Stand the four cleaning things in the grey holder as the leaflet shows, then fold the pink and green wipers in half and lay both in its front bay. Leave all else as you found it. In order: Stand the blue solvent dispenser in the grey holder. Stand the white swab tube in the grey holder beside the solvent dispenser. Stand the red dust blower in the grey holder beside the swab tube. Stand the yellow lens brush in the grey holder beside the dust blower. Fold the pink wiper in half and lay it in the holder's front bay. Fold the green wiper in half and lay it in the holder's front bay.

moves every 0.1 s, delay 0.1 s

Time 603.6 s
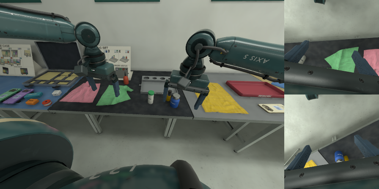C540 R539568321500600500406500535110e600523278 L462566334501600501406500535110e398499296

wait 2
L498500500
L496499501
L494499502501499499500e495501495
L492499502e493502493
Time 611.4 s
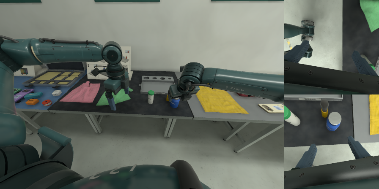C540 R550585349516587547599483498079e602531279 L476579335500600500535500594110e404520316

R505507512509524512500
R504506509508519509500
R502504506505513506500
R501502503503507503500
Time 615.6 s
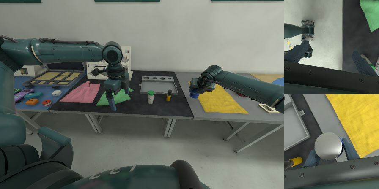C540 R589594377519584551594500465052e604542278 L476579335500600500535500594110e404520316

hold
hold
B501500501
B506501508
B516502522
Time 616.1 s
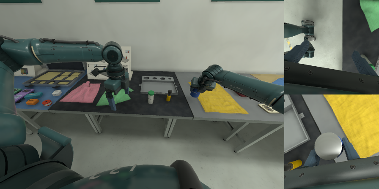C540 R590594377519584551594500465052e604542278 L476579335500600500535500594110e404520316

B529505537
B540507551
B547508561
B552510569
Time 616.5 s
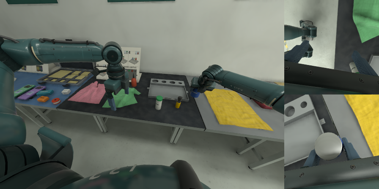C540 R590594377519584551594500465052e604542273 L476579335500600500535500594110e406520316

B554511571
B553510570
B549509566
B543508557
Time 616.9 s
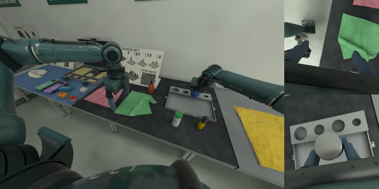C540 R590594377519584551594500465052e604542273 L476579335500600500535500594110e406520315

B535506546
R500499500 B524504532
B512502517
hold
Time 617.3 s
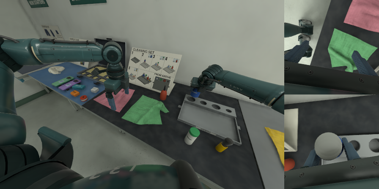C540 R590594377520584551594499465052e603542277 L476579335500600499535501594110e405520315

hold
hold
hold
hold
hold
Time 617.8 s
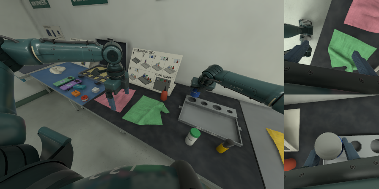C540 R590594377519584551594500465052e603542278 L476579335500600500535500594110e404520316

R505501498500501500500
R509504497500502500500
R508510497
R503514499
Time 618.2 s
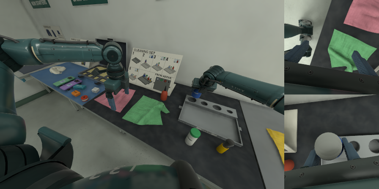C540 R592595377520584551593500463052e604543278 L476579335500600500535500594110e404520316

R500510500
R499503500
hold
hold
R496502501
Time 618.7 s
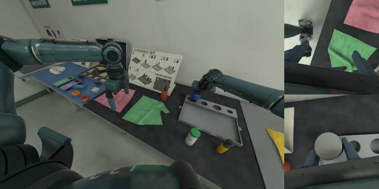C540 R592599376520584551593500463052e604545278 L476579335500600500535500594110e404520316

R492504503
R491508503
R493512502
R497515501
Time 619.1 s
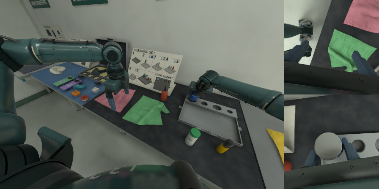C540 R589603378520584551593500463052e602547279 L476579335500600500535500594110e404520316

R499515500
R500513500
R499511500
R500507500
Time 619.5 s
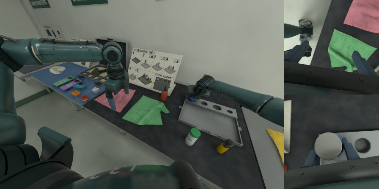C540 R589608378520584551593500463052e601549279 L476579335500600500535500594110e404520316

hold
hold
R500501500500500500514
hold
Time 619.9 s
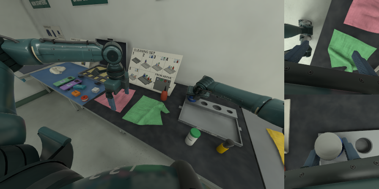C540 R589609378520584551593500463057e601550280 L476579335500600500535500594110e404520316

hold
hold
R499497498
R498491495
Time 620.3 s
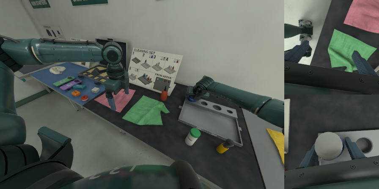C540 R589609377520584551593500463066e601550279 L476579335500600500535500594110e404520316

R496481489
R494470483
R491465477
R489464474499502501500
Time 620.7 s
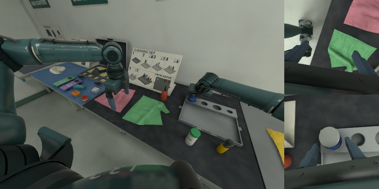C540 R587599372520583551593500463066e605546277 L476579335500600500535500594110e404520316

R485471468499505501500
R480482461498510502500e509483491
R477492456497514503500e506487493
R475497453497515503500e503493496
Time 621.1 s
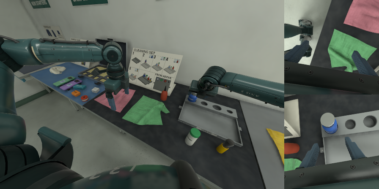C540 R578588354525585546587501451066e612536271 L476578335500600500535500594110e404520316

R474499453497515502500
R474498453497515502500
R474499452497516502500
R474499452497516502500
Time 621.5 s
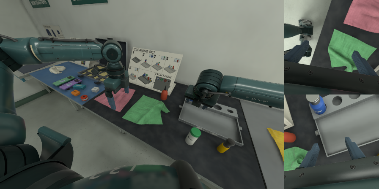C540 R569587336531587538576502435066e612535270 L476578335500600500535500594110e404519316

R474499453497516502500
R473499453498516501500e487492512
R474499454498514501500e483476512
R475499456498513501500e479465511
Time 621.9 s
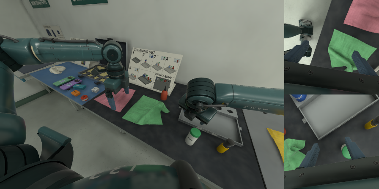C540 R557587316537588529560501420066e608534274 L476579335500600500535500594110e404520316

R480500464498510500500e481471509
R486499474499507500500e485485507
R492500485499504500500
hold
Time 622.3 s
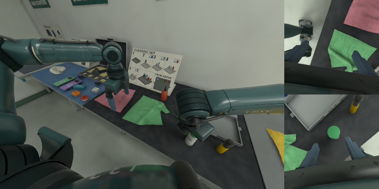C540 R550587302540589523549500413066e601523278 L476579335500600500535500594110e404520316

R499500499
hold
hold
R503506501
R506513502
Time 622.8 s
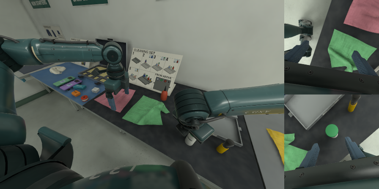C540 R550587302540589522548500412066e600523278 L476579335500600500535500594110e404520316

R510522503
R513527504
R513527504
R511524505
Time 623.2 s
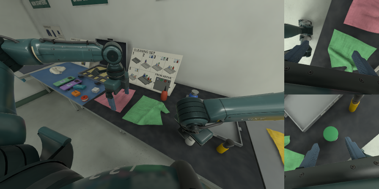C540 R554595303541589522548499412066e603528277 L476579335500600500535500594110e404520316

R510523505
R510522505
R508518504
R506514504
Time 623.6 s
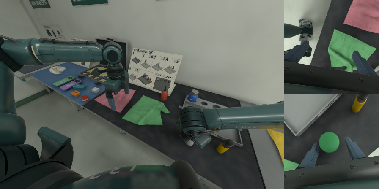C540 R559606305541589522548499412066e606534276 L476579335500600500535500594110e404520316

R503508502
hold
hold
R500499500
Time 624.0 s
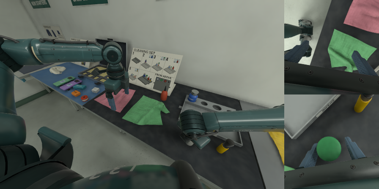C540 R560610306541589522548500412066e606536276 L476579335500600500535500594110e404520316

hold
hold
R500500500500500500465
hold
hold
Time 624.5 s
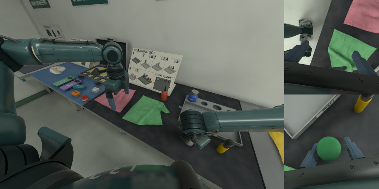C540 R560609306541589522548500412058e606536276 L476579335500600500535500594110e404520316

hold
hold
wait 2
R500500500500500500492
R500497500
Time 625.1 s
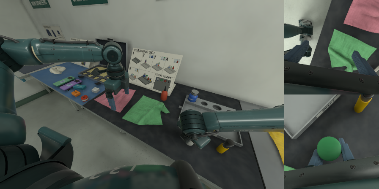C540 R560609306541589522548500412037e606536276 L476579335500600500535500594110e404520316

R500490500
R502481503e504486496
R505472507500498500500e507481492
R513473517500494500500e511481487
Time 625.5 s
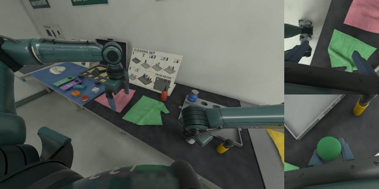C540 R561602308540589522549500413037e608531274 L476579335500600500535500594110e404520316

R523484529500489500500
R529493538500487500500
R531496541500486499500
R531496541500486499500
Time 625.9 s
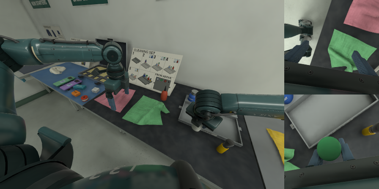C540 R571597320536589528562499421037e613528269 L476579335500600500535500594110e404520316

R531496541501486499500
R531497541501486500500e506501493
R530497540501486500500e503500496
R530497540500486500500
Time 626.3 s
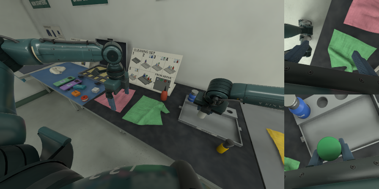C540 R584595338530589535577499436037e616529265 L476579335500600500535500594110e404520316

R530497540500486499500
R530497540500486499500
R529497540501487500500
R528499537501488500500
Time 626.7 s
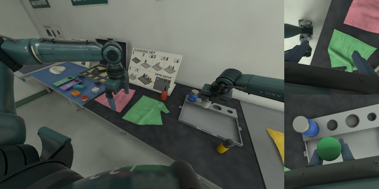C540 R597594355522589540588499453037e616531266 L476579335500600500535500594110e404520316

R524503532500490499500
R516507522500494499500
R506512511
R500512503
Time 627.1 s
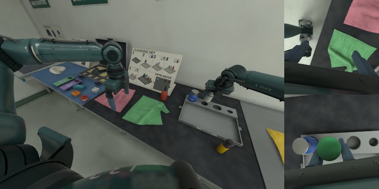C540 R606595367518589542593499464037e612535270 L476579335500600500535500594110e404520316

hold
hold
hold
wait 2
R499504501
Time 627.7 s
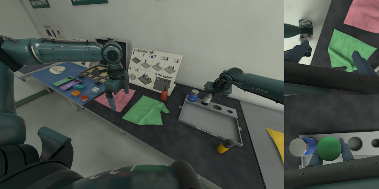C540 R606598367518589543593499464037e611537271 L476579335500600500535500594110e404520316

R499509502
R499512501
R499513500
R499514500
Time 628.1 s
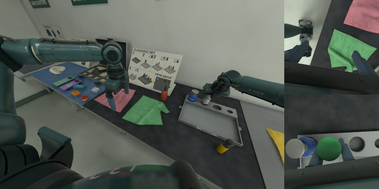C540 R606602368518589543593499464037e611539272 L476579335500600500535500594110e404520316

R500514500500499500500
R500512500
R500509500
R500506500
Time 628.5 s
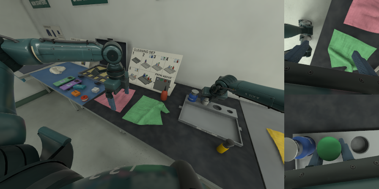C540 R606607368517589543593499464037e610542272 L476579335500600500535500594110e404520316

hold
hold
R500500500500500500500
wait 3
R500501500500500500515
hold
hold
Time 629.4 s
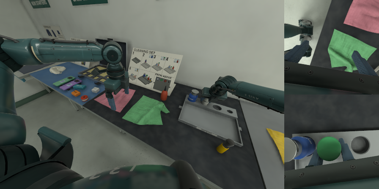C540 R606607368517588543593499464037e611542272 L476579335500600500535500594110e404520316

hold
hold
hold
R500499500
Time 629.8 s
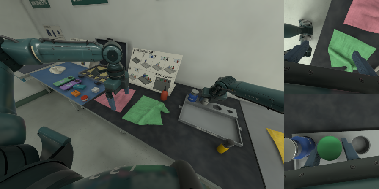C540 R606608368517589543593499464052e610542272 L476579335500600500535500594110e404520316

R499495498
R498490494
R496479488
R494467484
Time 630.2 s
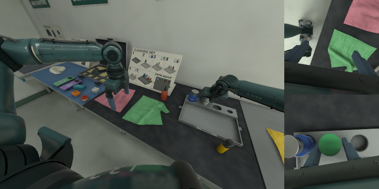C540 R605605366517589543593499464052e612541271 L476579335500600500535500594110e404520316

R490461483
R484462484500499500521
R471474493501496501500
R458489504501493501500
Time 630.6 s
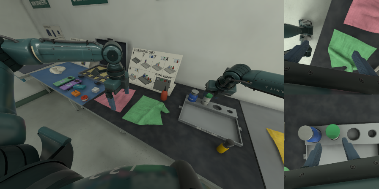C540 R599589359517588544594499466056e616532265 L476579335500600500535500594110e404520316

R450499511501491500500
R447502513502491500500e481497519
R448502513503491500500
R448502513503491500500
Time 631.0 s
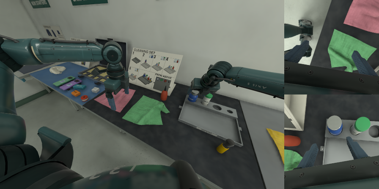C540 R578588363511587548598500478073e611531271 L476579335500600500535500594110e404520316

R448502513502491500500
R449502513503491500500
R450502512503492499500
R454502511502494499500
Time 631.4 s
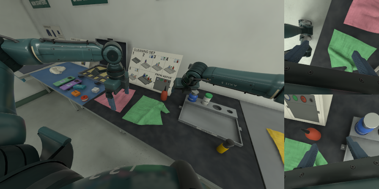C540 R556589369504585552600500491073e600532280 L476579335500600500535500594110e404520316

R464501508502495500500
R477501505
R489500503501498500500
hold
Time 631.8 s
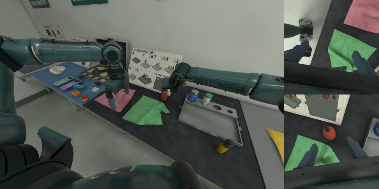C540 R542590372502584554600500497073e590533286 L476579335500600500535500594110e404520316

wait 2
R500500500
hold
R500504503
R499510506
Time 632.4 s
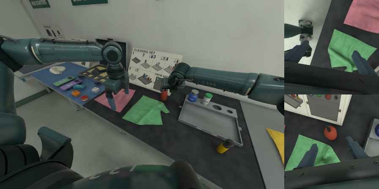C540 R542590372502584555600499498073e590533286 L476579335500600500535500594110e404520316

R499518512
R499525516
R498526516
R499523514
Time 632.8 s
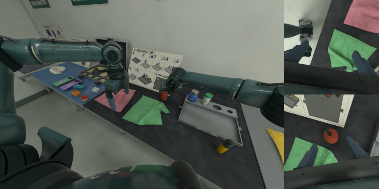C540 R541599379502584555600499498073e584540289 L476579335500600500535500594110e404520316

R500521514
R500521513
R500518511
R500514509
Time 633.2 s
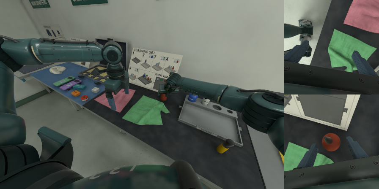C540 R541608384502584555600500498073e577547291 L476579335500600500535500594110e404520316

R500508506
hold
hold
R501499500500500500465
R501500500
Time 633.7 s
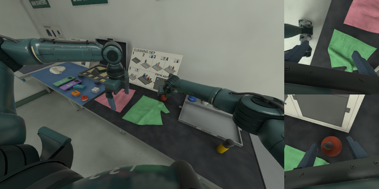C540 R541610386501584555600500498073e575549291 L476579335500600500535500594110e404520316

hold
hold
hold
hold
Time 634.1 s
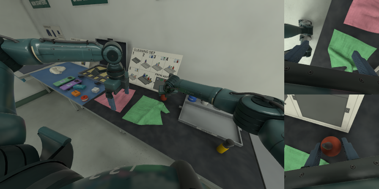C540 R541610386502584555600500498045e575549291 L476579335500600500535500594110e404520316

R500499500
R500494500
R500487500500500500492
R502477494
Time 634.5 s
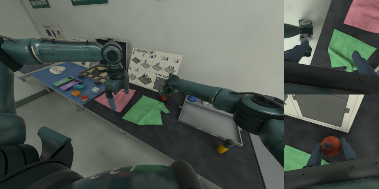C540 R541609386502584555600500498044e576547291 L476579335500600500535500594110e404520316

R504470486e521475495
R508476473
R513489459
R519497453
